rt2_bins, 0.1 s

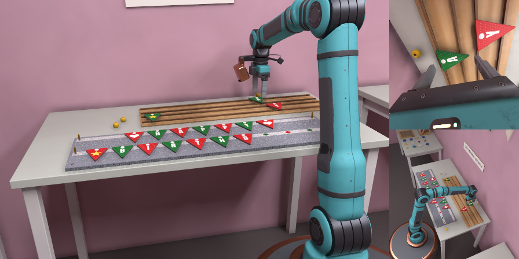R 723 -148 58, 0 0 -100, -98 20 0, 93. Camera -554 694 499, 86 -36 -38, -39 -92 -3

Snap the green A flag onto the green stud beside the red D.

0 128 128 121 128 128 128 40
